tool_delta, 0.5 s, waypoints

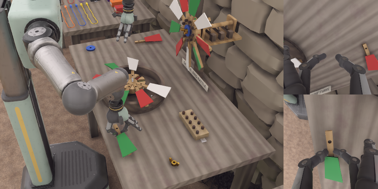R -93 1002 960, 4 100 1, 92 -4 40, 9, tips 0 -14 143, 23 90 139, 0 12 145, -23 90 139. L -78 909 1662, -4 100 -6, 33 7 94, 24, tips 0 22 145, 23 -102 129, 0 -20 146, -23 -102 129. Base. Camera 1049, 0 63 77, 100 -1 0

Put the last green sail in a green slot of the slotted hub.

R500500486500500500491t500528483i500495503m500459472r500492504 L500500500t500499500i500500500m500500500r500500500 B500500500
